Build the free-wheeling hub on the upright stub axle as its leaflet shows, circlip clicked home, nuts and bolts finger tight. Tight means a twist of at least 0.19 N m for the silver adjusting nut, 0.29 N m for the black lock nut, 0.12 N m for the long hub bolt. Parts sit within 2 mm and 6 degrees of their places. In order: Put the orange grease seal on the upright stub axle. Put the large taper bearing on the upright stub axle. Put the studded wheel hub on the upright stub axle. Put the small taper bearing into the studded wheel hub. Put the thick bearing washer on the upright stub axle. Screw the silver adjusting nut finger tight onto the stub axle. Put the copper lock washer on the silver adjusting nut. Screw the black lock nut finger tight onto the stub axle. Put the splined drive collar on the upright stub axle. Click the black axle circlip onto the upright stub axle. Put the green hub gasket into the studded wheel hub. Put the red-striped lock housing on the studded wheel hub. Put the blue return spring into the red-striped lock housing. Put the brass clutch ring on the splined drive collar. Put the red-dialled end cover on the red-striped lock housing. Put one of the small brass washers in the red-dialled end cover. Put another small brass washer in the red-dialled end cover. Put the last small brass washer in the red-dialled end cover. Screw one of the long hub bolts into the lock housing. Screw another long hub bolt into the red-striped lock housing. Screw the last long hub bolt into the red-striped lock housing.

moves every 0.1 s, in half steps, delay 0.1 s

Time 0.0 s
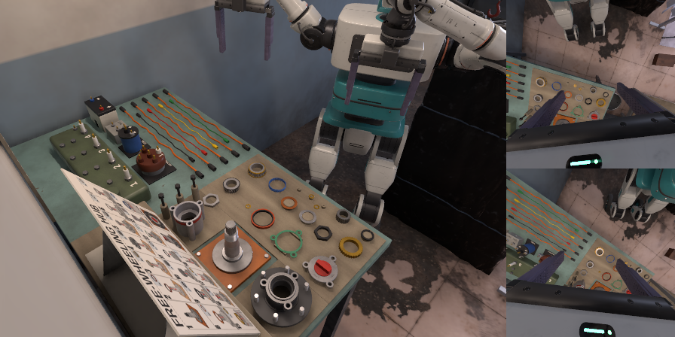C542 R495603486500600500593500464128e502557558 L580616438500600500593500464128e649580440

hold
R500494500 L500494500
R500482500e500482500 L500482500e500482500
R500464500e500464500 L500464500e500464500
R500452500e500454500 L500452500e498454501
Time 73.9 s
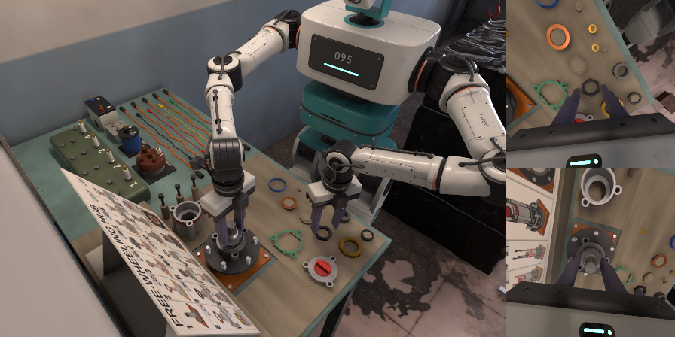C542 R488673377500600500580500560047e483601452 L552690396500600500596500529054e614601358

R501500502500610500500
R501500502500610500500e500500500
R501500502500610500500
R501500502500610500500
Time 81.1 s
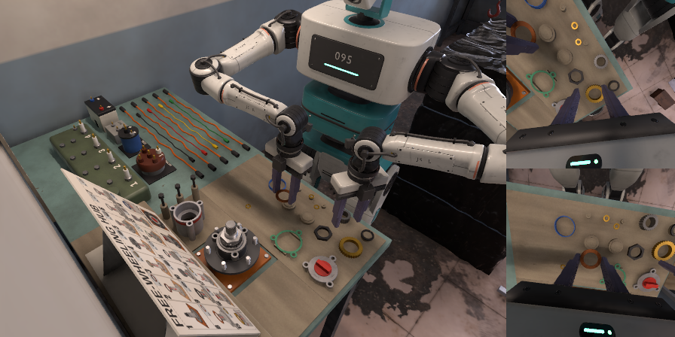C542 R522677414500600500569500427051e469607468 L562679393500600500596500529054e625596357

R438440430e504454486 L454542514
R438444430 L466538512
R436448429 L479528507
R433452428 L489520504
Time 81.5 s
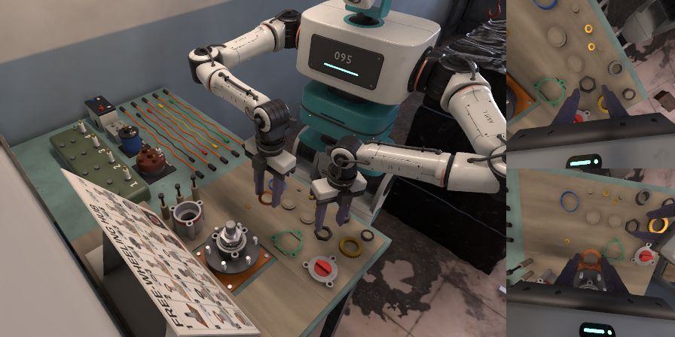C542 R508664399501600501569500427051e471599463 L553688396501600500596499529054e614601358

R433456428 L494510500
R435464427
R441478433
R450492445
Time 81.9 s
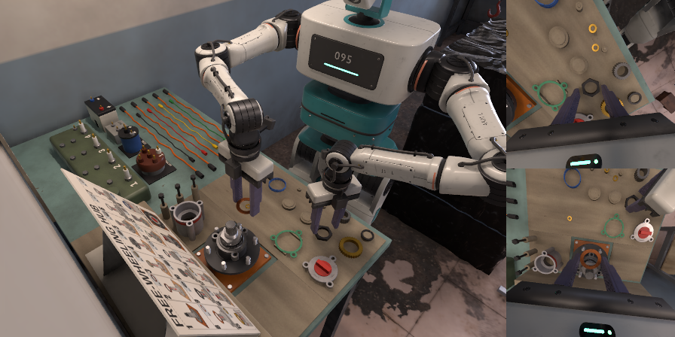C542 R494655384501600501569500427051e479594455 L552690396500600500596500529054e614601358

R466506463
R483516481
R494514494
R497506499
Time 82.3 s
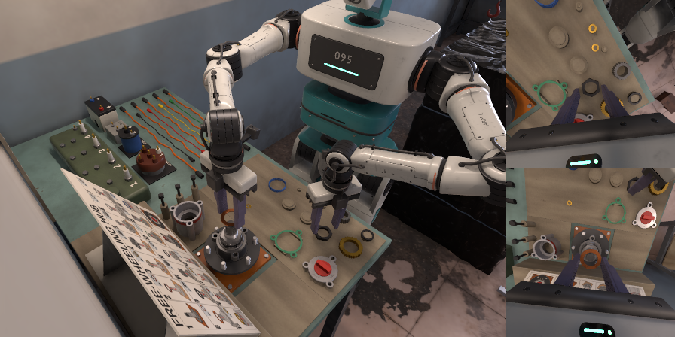C542 R488657377500600500569500427051e483594452 L552690396500600500596500529054e614601358

hold
hold
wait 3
R497514499
R497528499
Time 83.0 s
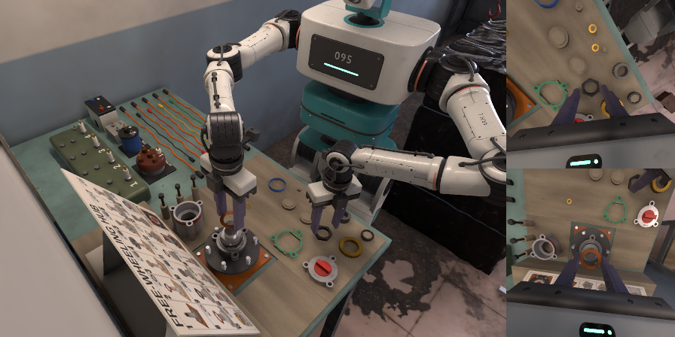C542 R488657377500600500569500427051e483595452 L552690396500600500596500529054e614601358

R500538500
R502540499
R500534500e499510503
R500526500
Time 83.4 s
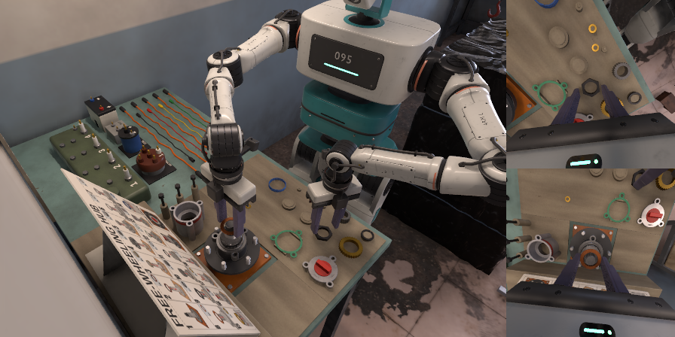C542 R488665377500600500569500427051e483599452 L552690396500600500596500529054e614601358

R500520500
R500520500
R500518500
R500514500
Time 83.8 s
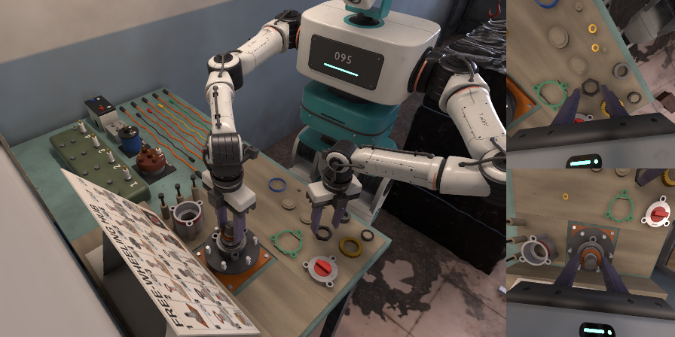C542 R488670377500600500569500427051e484601452 L552690396500600500596500529054e614601358

hold
hold
R500500500
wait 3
R500500500500500500514 L500518500
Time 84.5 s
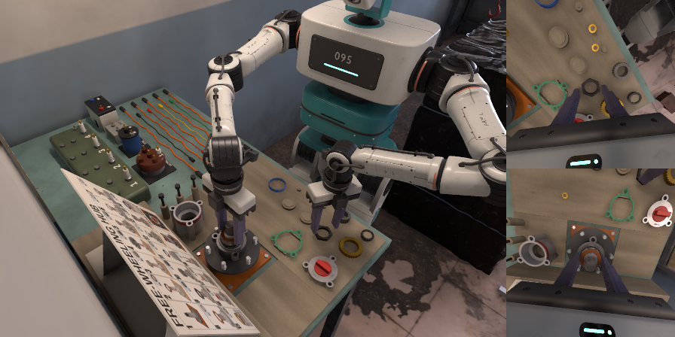C542 R488671377500600500569500427051e484601452 L552690396500600500596500529054e614601358

R500500500500500500510 L500534500
L500532500
L500522500
L500512500
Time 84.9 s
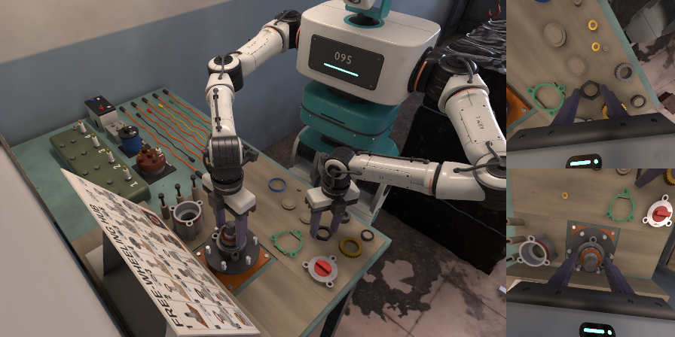C542 R488671377500600500569500427061e484601452 L552696396500600500596500529054e613605358

hold
hold
L500500500500500500483
hold
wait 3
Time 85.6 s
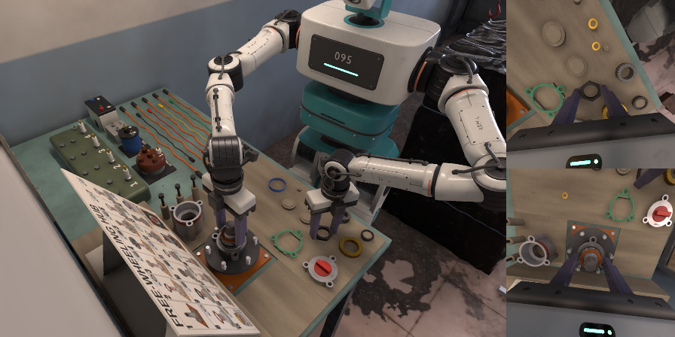C542 R488671377500600500569500427061e484601452 L552696396500600500596500529046e613605358

hold
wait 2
R500486500 L500490500
R500468500 L500476500
R500446500 L490462497500492500500
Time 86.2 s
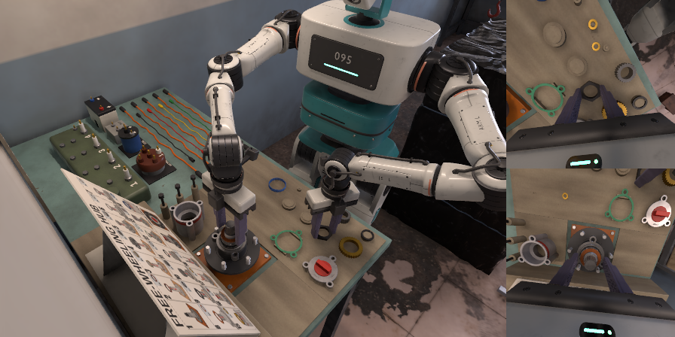C542 R488668377500600500569500427061e483599452 L552694396500600500596500529045e614604358

R496434506 L477452493500482500500
R480446528 L456442488500472500500e471470501
R459468552500498500500 L437434481500466500500
R444484570 L425436479499464498500
